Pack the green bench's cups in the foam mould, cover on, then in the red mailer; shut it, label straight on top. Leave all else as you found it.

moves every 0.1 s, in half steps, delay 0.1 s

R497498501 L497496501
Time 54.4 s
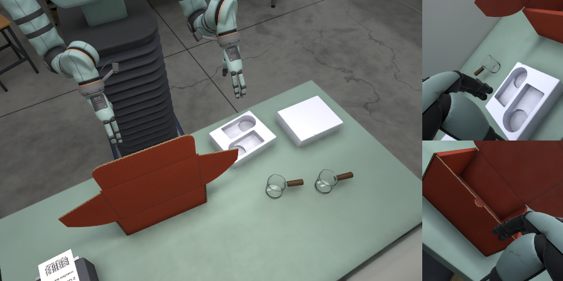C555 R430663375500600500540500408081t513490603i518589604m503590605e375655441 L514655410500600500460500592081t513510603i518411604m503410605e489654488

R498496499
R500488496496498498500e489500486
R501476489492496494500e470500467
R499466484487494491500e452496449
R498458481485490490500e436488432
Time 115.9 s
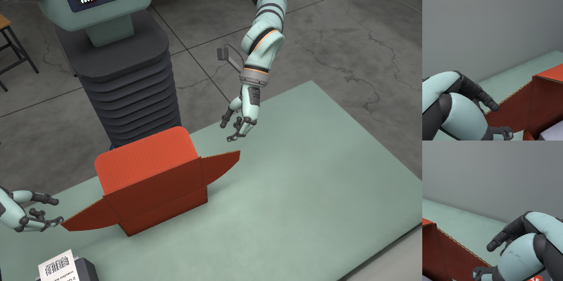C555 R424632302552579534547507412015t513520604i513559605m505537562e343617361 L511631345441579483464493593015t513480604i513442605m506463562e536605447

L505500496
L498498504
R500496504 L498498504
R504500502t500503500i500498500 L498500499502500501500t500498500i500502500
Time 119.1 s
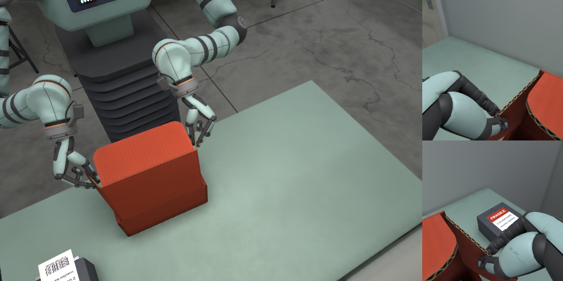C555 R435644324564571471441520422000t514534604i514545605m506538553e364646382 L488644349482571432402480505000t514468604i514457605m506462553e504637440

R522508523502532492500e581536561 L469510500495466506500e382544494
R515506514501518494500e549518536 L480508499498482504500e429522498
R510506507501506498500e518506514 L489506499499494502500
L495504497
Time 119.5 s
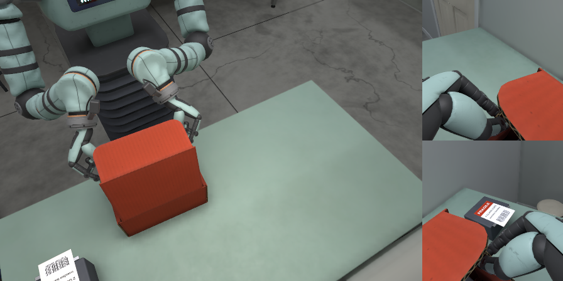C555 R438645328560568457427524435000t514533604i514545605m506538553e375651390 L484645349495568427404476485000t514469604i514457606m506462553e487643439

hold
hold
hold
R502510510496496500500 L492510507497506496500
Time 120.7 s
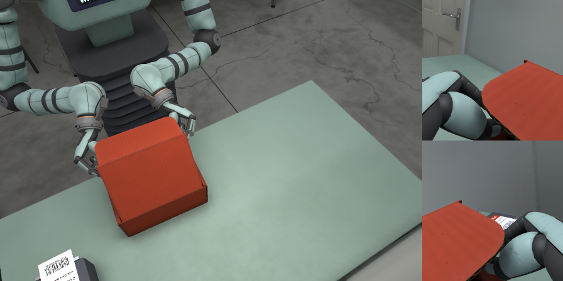C555 R434657336565549442438490422000t514533604i514545605m506538553e351655404 L481657358504549413400510501000t514469604i514457605m506462553e496651457

R496530507477492502500e482504527 L498530508488508480500e487516534
R500516504488494501500e492502516 L498518504494506490500t498485495i503518492e490510520
R502508501
Rt499515494
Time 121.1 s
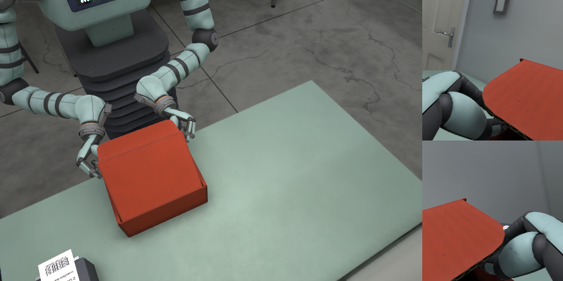C555 R432661337567540438441478422000t515533604i514545605m506538553e349656408 L480661360506540408402522503000t514469604i514457606m506462553e494653462

hold
Lt499488496i502514494
Lt499496499i500505499
L498502499t500501500i501499500
L500500500t500501500i500499500
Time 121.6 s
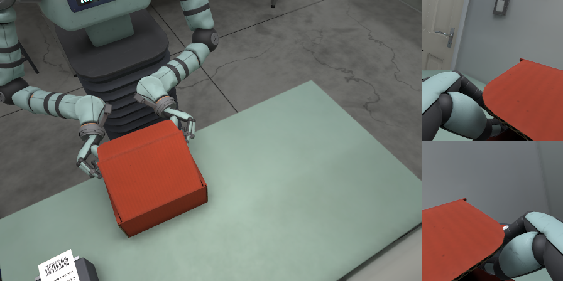C555 R432661337567540438441478422000t515533604i514545605m506538553e349656408 L480661360506540408402522503000t514470605i514455606m506462553e494653462

L500500500t500502500i500499500
L500498500t500502500i500498500
L499496506t500506500i500494500m500500501
L490490524t499507500i499488499m500501504
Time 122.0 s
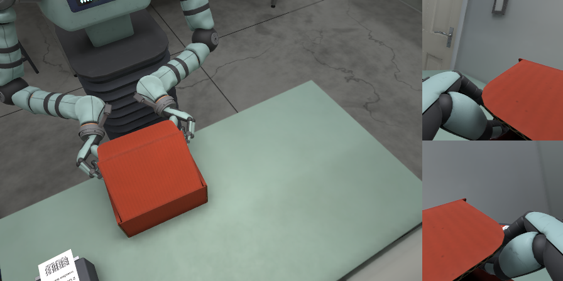C555 R432661337567540438441478422000t515533604i514545605m506538553e348656408 L480661360505541409402522504004t514473605i514452606m506462553e494654463

L482482545503502499500t499500500i499494499m500502504
L493468553506508496500t499500500i499495499m500500503e507510548
L511454548513518493500t499498500i499500500m500502504e521504556
L534438535521530490500i500501500e554488543
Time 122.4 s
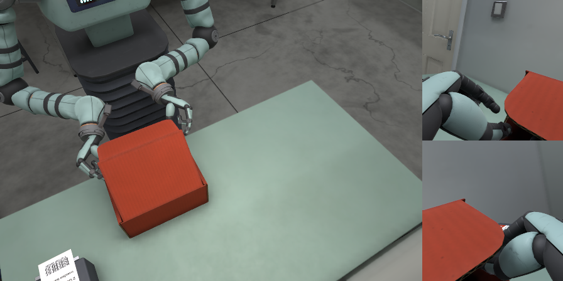C555 R432661337567540438441478422000t515533604i514545605m506538553e348655408 L478655370500546411404524512009t513475605i513444605m506464558e495655473

L548426516527538487500i500502500m500501503
L539424486528542485500i500502500
L522430457528540485500m500499501e580442440
L506436436527538487500m500499501e566432415
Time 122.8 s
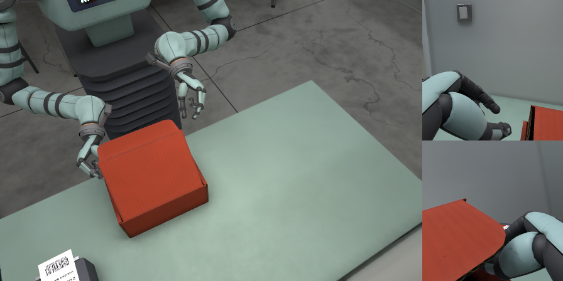C555 R433661337567540438441478422000t514533604i514545605m506538553e348655408 L485640368481564425415527545007t513475605i513446605m506465560e513646468

L496440419527538487500m500499501e550426402
Rt498515494i503484494 L488446413524536488500m500499501e536420399
L486454412523534489500m500499501
L483468419522532491500
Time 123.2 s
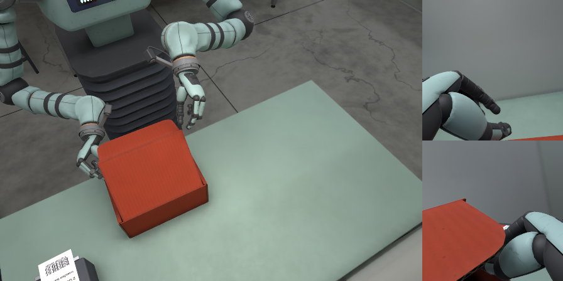C555 R432661337567540438441478422000t514533604i514545605m506538553e348655408 L483629350470579446434524571008t513475605i513447605m506463562e521629447

L477484426521530490500
L474504437518526491500
L471522447515522492500
L467542459514520494500
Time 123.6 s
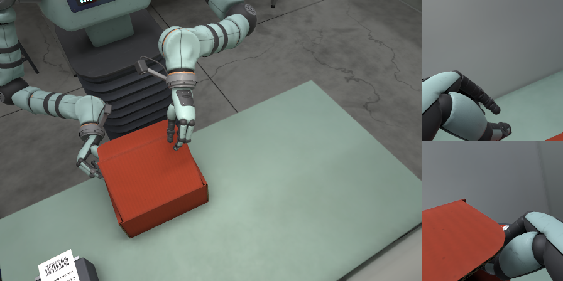C555 R432661337567540438441478422000t514533604i514545606m506538552e348655408 L477630336467587464451517586008t513475605i513447605m506463562e518618433

L463558468513518496500
L461570476512516495500
L461574480510514494500
L467562485507512495500
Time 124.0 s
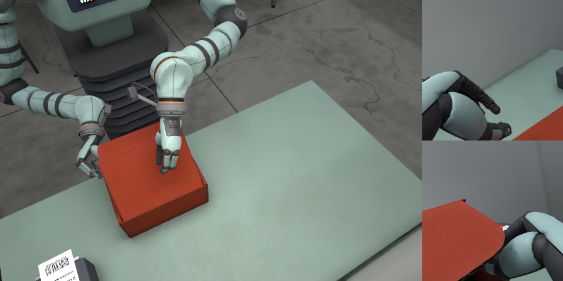C555 R432661337567540438441478422000t514533604i514545606m506538552e348655408 L469644330467591476463510592008t513475605i513447605m506463562e510618427

L476546490505508498500
L488524496503504499500
L497506501
hold
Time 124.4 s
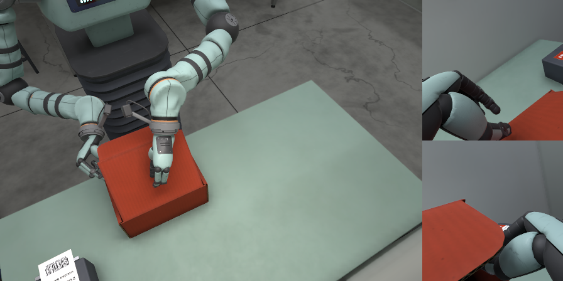C555 R432661337567540438441478422000t514533604i514545606m506538553e348655408 L465651329468592480467509594008t513475605i513447605m506463562e507619425

hold
Rt498511496i502488495 L503502508
R504500502t499504499i501496499e506504510 L502508514
Rt500499500i500501500e508506515 L503506513
R502498501t500499500i500501500 L503500508
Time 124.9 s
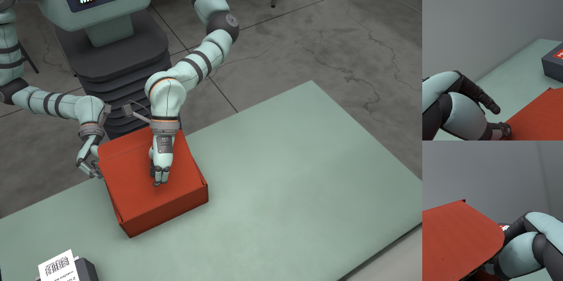C555 R432661337567540438441478422000t514532605i514546606m506538553e349656410 L465652330468592480467509594008t513475605i513447605m506463562e508620427

Rt500499500i500502500e505504512
R499498506t500498500i500502500 L501498503
R491492522t500494500i499507500m500500501e498506535
R482486540t499493500i499509499m500500502
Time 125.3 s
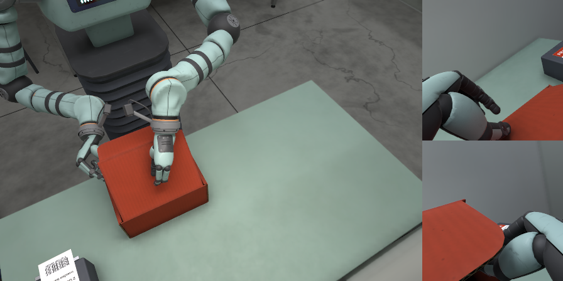C555 R432661338567541438441478422001t514530605i514549606m506538553e349657415 L466652331467592480467509594007t513474605i513447605m506463562e508621427

R477482554498498504500m500499504 Lt500501500
R480480562497494510500t499499500i500501500m500499507
R491482570498484521500m500499504e462490517
R505484574496476534500e461486498 Lt500502500
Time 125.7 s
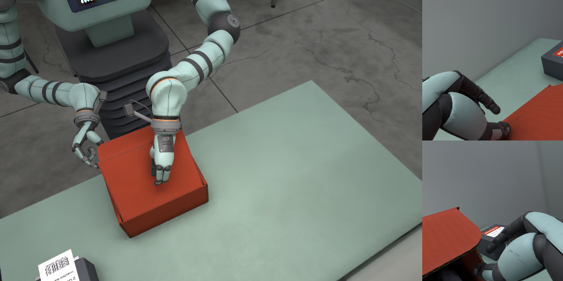C555 R428658350567544441446475420009t513525605i513555605m506537558e342656422 L466652331467592480467509594007t513474604i513447605m506463562e508621427

R515486577495468545500m500500502
R522486576495464549500
R531486567494462551500
R540484554495460554500m500500502e520502452
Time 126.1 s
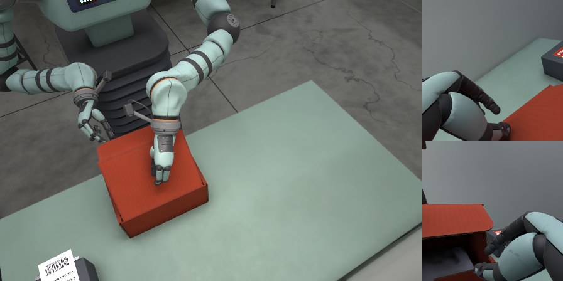C555 R431656366561565454477459412007t513525605i513553605m506537560e338654419 L466652331467592480467509594007t513474604i513447605m506463562e508620427

R553480533495460554500e548508437
R561478513494462551500e571510435
R555480501496468543500e573508445
R544484498497476532500e562502457
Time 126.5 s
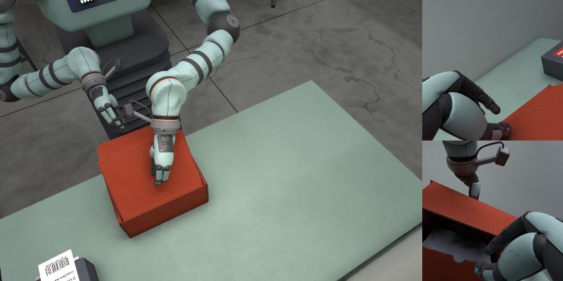C555 R442653372543584466519455413007t513525605i513553605m506537562e351656407 L466652331467592480467509594008t513475604i513447605m506463562e508621427

R525490499498486517500 Lt500502501
hold
R499496502500500500500
hold
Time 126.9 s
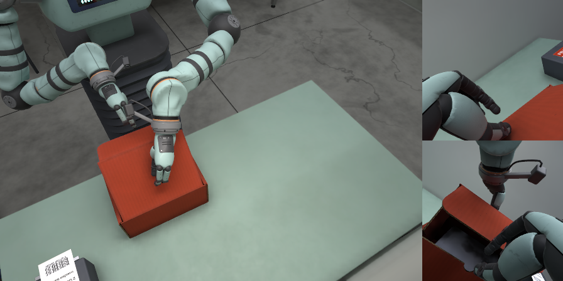C555 R446651372536588469532457416007t513525605i513553605m506537562e356656404 L466652331467592480467509594007t513474605i513447605m506463562e508621427

hold
R504510493502500501500 L498498504
R508520484505498503500 L500500504t499503500
R509524482509498505500 L500500504
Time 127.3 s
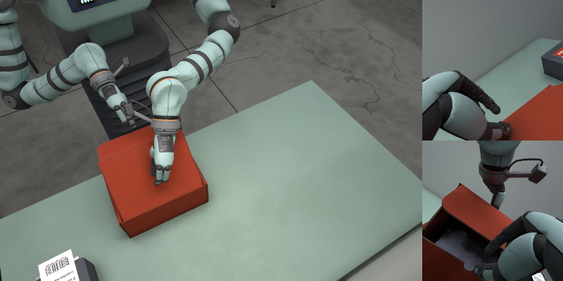C555 R447653370536588470532458415007t513525605i513553605m506537562e356656402 L466652331467592480467509594007t513474605i513447605m506463562e508621427

R507526481514496507500 L498500504
R508524479520496510500
R513520475521496511500e522494475 Lt499505501
R515516474520494510500i499503500
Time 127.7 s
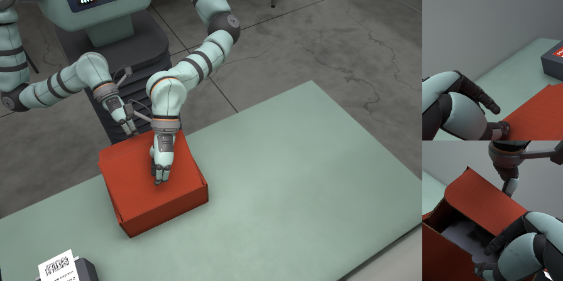C555 R449659366531593482537471412006t513525605i513551605m506537562e359655399 L465653331467592480467509594006t513473604i513447605m506463562e508621427

R515514471518494509500 L500500504t499506501
R517514471518496509500i499504501 L500502504t499506501
R515510474518496509500i499504501 L498502504t499507501
R510504485i499504501 Lt498507502
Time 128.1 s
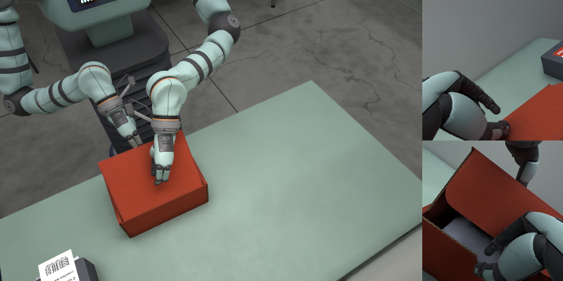C555 R452664360524597497542486410007t513525605i513552605m506537562e364653394 L466653331467592480467509594006t513473604i513447605m506463562e508621427

Lt498507502
Rm499500501 Lt498508502
Ri500501500
L498502504
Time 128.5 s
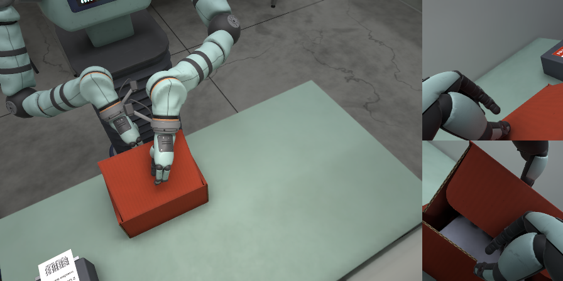C555 R453664359523597499542489410007t513525605i512554606m505536562e365653393 L465653331467592480467509594007t513473605i513447605m506463562e508621427

R498500504 L495506509t498508501
R497504505i500499500m500501501 L491512513
R496502507 L491514513e502506505
R495498509 L493516514t499509501
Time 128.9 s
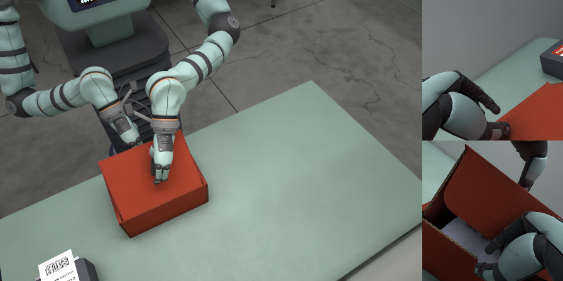C555 R452665359523597499542489410007t513525605i513554606m505536562e364653394 L464654333467592480467509594006t512473604i513447605m506463562e508622428

R497496510 L494516512t499510501
R497496510 L494516512
R495496511 L495516511t499512502
R493496514 L495514509
